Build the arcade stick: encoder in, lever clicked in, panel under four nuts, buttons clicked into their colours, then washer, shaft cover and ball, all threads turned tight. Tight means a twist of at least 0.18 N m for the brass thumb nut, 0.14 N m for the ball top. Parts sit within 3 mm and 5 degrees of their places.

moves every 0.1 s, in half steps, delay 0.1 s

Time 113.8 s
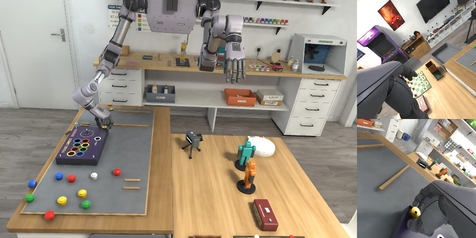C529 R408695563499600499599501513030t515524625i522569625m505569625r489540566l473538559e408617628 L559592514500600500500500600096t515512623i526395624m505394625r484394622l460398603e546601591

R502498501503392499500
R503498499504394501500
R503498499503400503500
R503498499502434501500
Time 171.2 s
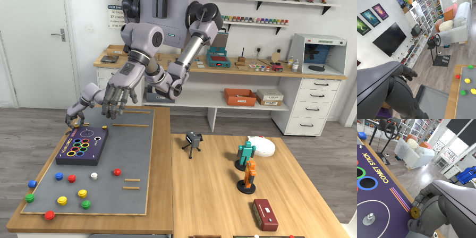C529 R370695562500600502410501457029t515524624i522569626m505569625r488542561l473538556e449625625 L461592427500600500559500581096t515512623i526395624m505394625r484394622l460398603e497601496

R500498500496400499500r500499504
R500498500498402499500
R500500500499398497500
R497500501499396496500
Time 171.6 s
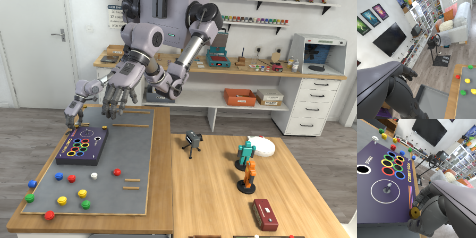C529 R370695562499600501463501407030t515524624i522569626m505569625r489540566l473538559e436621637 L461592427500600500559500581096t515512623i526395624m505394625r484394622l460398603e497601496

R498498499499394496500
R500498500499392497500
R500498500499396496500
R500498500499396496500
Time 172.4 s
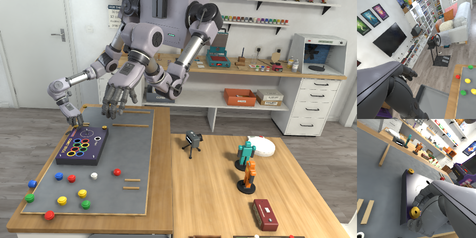C529 R370695562499600499593501464030t515524624i522569625m505569625r489540566l473538559e408617613 L461592427500600500559500581096t515512623i526395624m505394625r484394622l460398603e497601496

R501498496503394499500
R503498499504396499500
R503496499504404499500
R503496499503440499500
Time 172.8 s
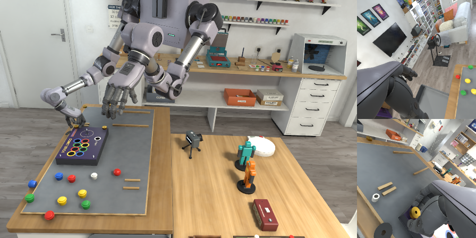C529 R370695562500600499588501547030t515524624i522569625m505569625r489540566l473538559e410616588 L461591427500600500559500581096t515512623i526395624m505394625r484394622l460398603e497601496

R503498499503478499500
hold
hold
R500500500502502501500t500502500i500497500m500498500
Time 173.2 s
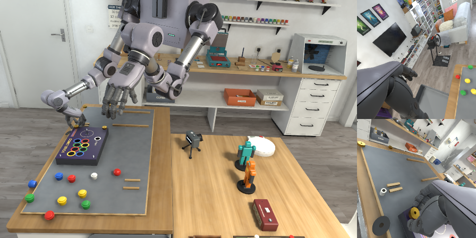C529 R370694562500600499583500556030t515524624i522569625m505569625r489540566l473538559e411615586 L461592427500600500559500581096t515512623i526395624m505394625r484394622l460398603e497601496

R499500502t500505500i499495500m500495500
R499500502500502500500i499494500m500495500
Rt500504500i500495500m500495500
R500500500500502500500t500501500m500496500
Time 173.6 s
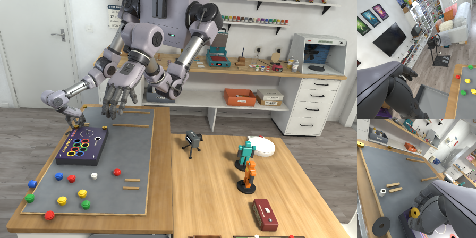C529 R370694562500600500584500555021t515528624i522564626m505564626r489540566l473538559e411615586 L461592427500600500559500581096t515512623i526395624m505394625r484394622l460398603e497601496

Rt500503499i500498499m500498499
R500500500500502500500t501506499i500497499r500500497l500500498
R500500500500506500500t501508499i500496499m500497499
R500500500500522500500r500500497l500500497
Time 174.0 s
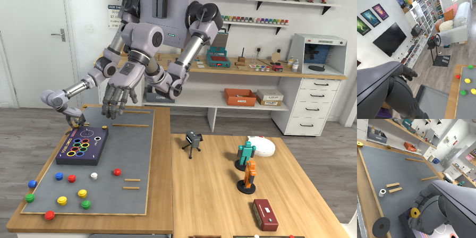C529 R370694562500600500585500553019t515529624i522563626m505564625r489540563l473538558e411615586 L461592427500600500559500581096t515512623i526395624m505394625r484394622l460398603e497601496

R500500500500544500500m500496499r500500497
R500500500500572500500t501507498i500495499l500500498
R500500500500592500500r500500497l500500498
R500500500498602499500l500500498
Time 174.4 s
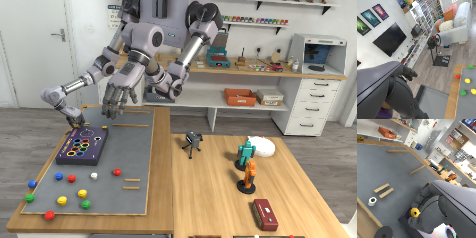C529 R370694562499600501600501505019t515530624i522563626m505564626r489541560l473538555e407616596 L461592427500600500559500581096t515512623i526395624m505394625r484394622l460398603e497601496

R500500500498604499500t501508498m500495498r500501497l500501498
R500500500498604499500l500501498
R500500500498606499500r500501498l500501498
R499500502497606501500r500501499
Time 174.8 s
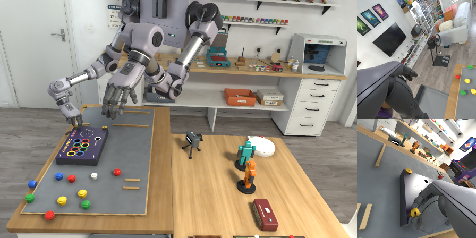C529 R370694562500600501575501434018t515530624i522563626m505563625r488542557l473539552e409617619 L461592427500600500559500581096t515512623i526395624m505394625r484394622l460398603e497601496

R499500502497606501500
R500500500497604501500r500501499l500501499
R500500500499606502500
R500500500499606502500
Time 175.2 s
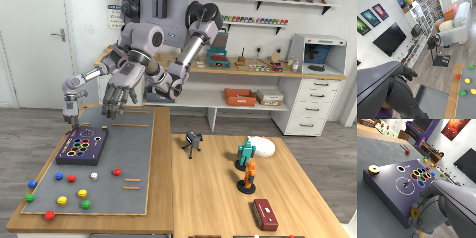C529 R370694562501600501516501401018t515530624i522563626m505564625r488543556l472540551e417617634 L461592427500600500559500581096t515512623i526395624m505394625r484394622l460398603e497601496

R499500502499606502500
R499500502499602502500
R500500500501600504500
R500500500501600503500
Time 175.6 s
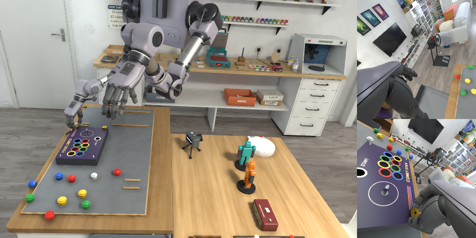C529 R370694562502600500442501418018t515530624i522563626m505564625r488543556l472540551e436621637 L461591427500600500559500581096t515512623i526395624m505394625r484394622l460398603e497601496

R502500501501598503500
R500500500503600503500
R500500500503602503500
R500500500502606501500
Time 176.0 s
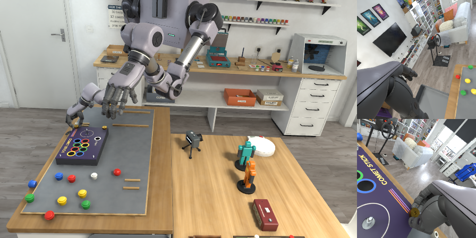C529 R370694562501600499402501480018t514530624i522563626m505564625r488543556l472540551e449625625 L461591427500600500559500581096t515512623i526395624m505394625r484394622l460398603e497601496

R499500502502606501500
R499500502502606501500t503508498i499493498
R499500497502602501500
R499498496502588501500t505508498m500498499
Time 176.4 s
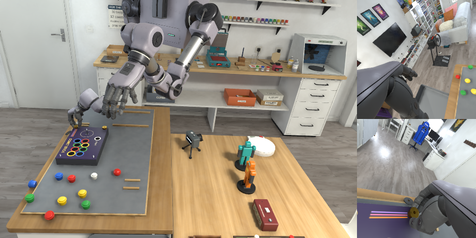C529 R370695562500600499421501562018t512529624i522563626m505562625r488543556l472540551e446626603 L461592427500600500559500581096t515512623i526395624m505394625r484394622l460398603e497601496

R499498497503568499500
R502500501503538499500
R502500501
R502500501500502500500i499494498
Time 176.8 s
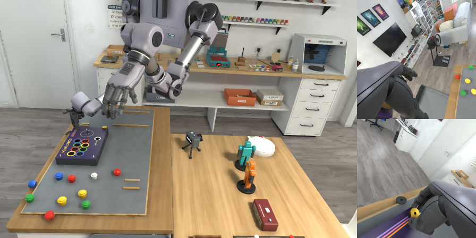C529 R370694562500600500445500583018t515529624i522563626m505562625r488543556l472540551e441625596 L461591427500600500559500581096t515512623i526395624m505394625r484394622l460398603e497601496

R500500500t502507499m500498500r500500501
Rt502506499i500495499m500499500
Rt501503500i500498500
R500500500500496500500t500500499i500501500m500500499r500500499
R500500500500464500500t500499500m500501500
R501502498500424500500i500501500m500501500
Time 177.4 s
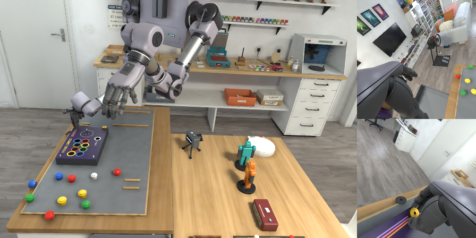C529 R370694562500600500441500581020t515528624i522565626m505563625r488543556l472540551e443626598 L461591427500600500559500581096t515512623i526395624m505394625r484394622l460398603e497601496

R502502501500402500500t500499500m500501500
R500500500498394499500t500498500i500502500m500503500
R500498500498396499500t500495500i500505500m500505500r500499502l500499502
R500498500497396501500t500497500i500505499r500499505l500499504
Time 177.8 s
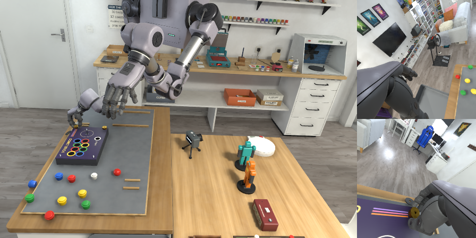C529 R370695562501600500403501522025t515526624i522566626m505566625r488543556l472540551e450626615 L461592427500600500559500581096t515512623i526395624m505394625r484394622l460398603e497601496

R502500501497394501500i500502499r500499506l500499504
R499500502498396499500r500499505l500499505
R499498502498398499500r500499505l500499504
R497498501497398501500r500499504l500499503
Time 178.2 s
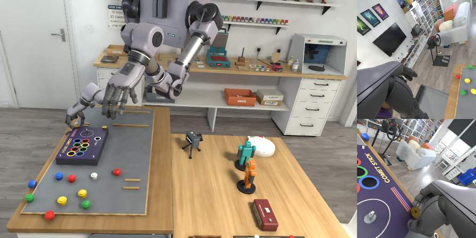C529 R371695562501600501411501455030t515524624i523570625m505569625r488541562l473538556e448624627 L461592427500600500559500581096t515512623i526395624m505394625r484394622l460398603e497601496

R500498500498398499500
R498498499498396499500l500500501
R498498499499394497500
R498498499499392497500
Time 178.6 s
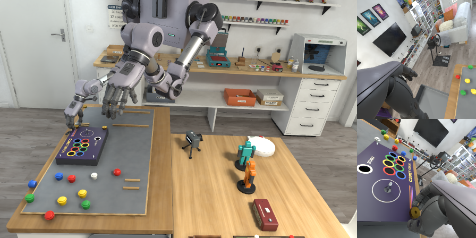C529 R370695562499600501466501406030t515524624i523570625m505569625r489540566l473537559e433620638 L461592427500600500559500581096t515512623i526395624m505394625r484394622l460398603e497601496

R498498499499396497500
R501496498499394497500
R501496498499426497500
R501496498499468496500
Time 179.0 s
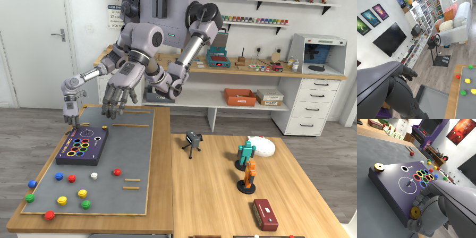C529 R370695562499600500543501410030t515524624i523570625m505569625r489540566l473538559e415617631 L461592427500600500559500581096t515512623i526395624m505394625r484394622l460398603e497601496

hold
hold
hold
hold
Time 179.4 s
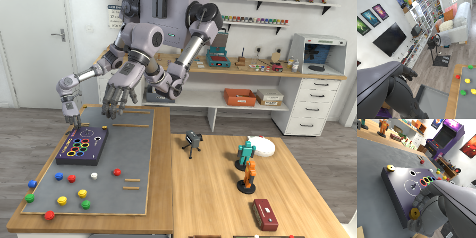C529 R370694562500600500555500417030t515524624i523570625m505569625r489540566l473538559e412617628 L461592427500600500559500581096t515512623i526395624m505394625r484394622l460398603e497601496

Rt500503500i500498500m500498500
R498502499t500505500i500495500m500495500
R498502499500502500500t500505500
Rt500505500i500495500m500495500
R502500501t500504500i500495500m500495500
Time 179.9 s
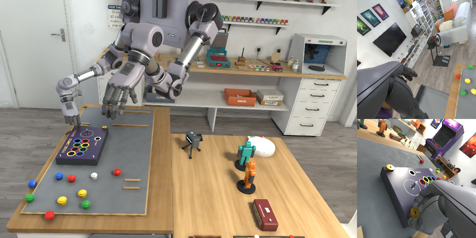C529 R370694562500600500554500416021t515528624i522565625m505565625r489540566l473538559e412617628 L461591427500600500559500581096t515512623i526395624m505394625r484394622l460398603e497601496

R500500500500502500500t500499500i500500499m500495500
Rt502521493i499490497m500491496r500500499l500500499
R499500502500502500500t506542479i498479492m500482490r500500497l500500497
R500500500500506500500t507546475i498477491m500480488
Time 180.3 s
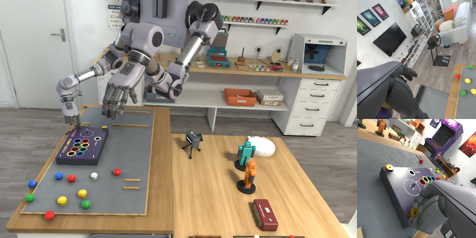C529 R370695562500600500553500415016t514531624i522563625m505561625r489540564l473538558e412617628 L461592427500600500559500581096t515512623i526395624m505394625r484394622l460398603e497601496

R502498501500512500500t506539480i498479492m500482490r500500497l500500498
R502498501500514500500r500500497l500500498
R502498501500514500500t509541478i498478491m500481490l500500498
R500498500500514500500t510545473i498476489m500478487r500500497l500500498
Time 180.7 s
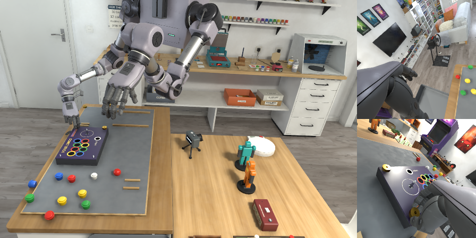C529 R370694562501600500545500411015t512532624i522563625m505562625r489540561l473538555e414617630 L461591427500600500559500581096t515512623i526395624m505394625r484394622l460398603e497601496

R500500500500514500500t512549468i498473487m500475485l500501498
R501498498499514502500t513550465i498472486m500474484r500501497l500501498
R501498498499512502500t514550466l500501498
R501498498500512500500l500501498
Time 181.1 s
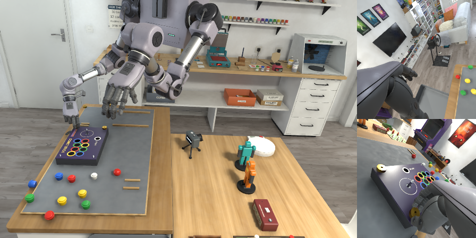C529 R370695562500600500537500407014t510533623i522562625m505562625r488541558l473539553e415617632 L461592427500600500559500581096t515512623i526395624m505394625r484394622l460398603e497601496

R500498500500514500500i498473487r500501499
R500498500500516500500
R500498500500514500500
R501498498500514500500
